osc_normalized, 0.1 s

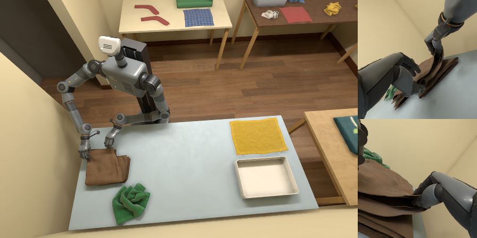R 656 -66 69, 57 30 -76, 68 35 64, 0, tips 17 37 125, 24 52 125, 6 51 126, -13 47 121. L 510 23 65, 65 4 -76, -76 -3 -65, 36, tips 17 -21 124, 26 -73 125, 6 -73 125, -15 -73 121. Base. Camera 720 690 1329, -43 -18 -88, -37 93 0

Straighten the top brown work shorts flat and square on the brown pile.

[0.000, 0.000, 0.000, 0.000, 0.000, 0.000, 1.00, 0.000, 0.000, 0.000, 0.000, 0.000, 0.000, 0.000, 0.000, 0.000, 0.000, 0.000, 0.000, -0.007, 0.001, -0.001, 0.000, 0.000, 0.000, 0.25, 0.000, 0.000, 0.000, 0.000, 0.000, 0.000, 0.000, 0.000, 0.000, 0.000, 0.000, 0.000, 0.000, 0.000, 0.000]
